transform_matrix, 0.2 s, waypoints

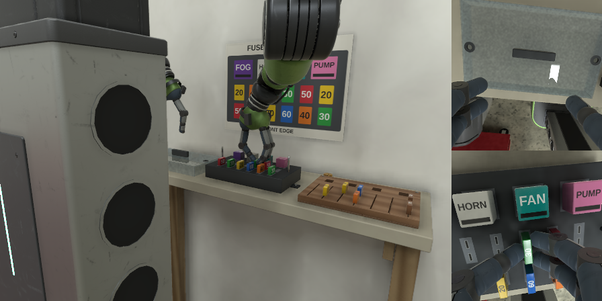R 448 20 913, 0 -11 -99, -2 -99 11, 5, tips 0 -10 144, 12 12 146, -12 12 146. L 405 312 986, 4 1 -100, -1 -100 -1, 80, tips 0 50 145, 12 -48 147, -12 -48 147. Base. Camera -296 -344 1118, 83 52 -22, 54 -84 1
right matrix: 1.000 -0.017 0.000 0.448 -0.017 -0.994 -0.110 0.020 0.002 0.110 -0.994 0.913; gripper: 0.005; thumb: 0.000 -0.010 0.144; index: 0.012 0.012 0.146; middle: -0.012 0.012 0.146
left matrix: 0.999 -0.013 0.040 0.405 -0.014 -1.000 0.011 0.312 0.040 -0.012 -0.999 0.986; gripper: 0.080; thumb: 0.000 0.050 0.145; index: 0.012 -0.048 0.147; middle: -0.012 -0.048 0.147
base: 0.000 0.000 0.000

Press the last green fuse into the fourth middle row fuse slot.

right matrix: 1.000 -0.017 -0.001 0.447 -0.017 -0.994 -0.110 0.019 0.001 0.110 -0.994 0.916; gripper: 0.007; thumb: 0.000 -0.011 0.144; index: 0.012 0.013 0.146; middle: -0.012 0.013 0.146
left matrix: 0.999 -0.013 0.041 0.405 -0.014 -1.000 0.012 0.312 0.040 -0.013 -0.999 0.986; gripper: 0.081; thumb: 0.000 0.049 0.146
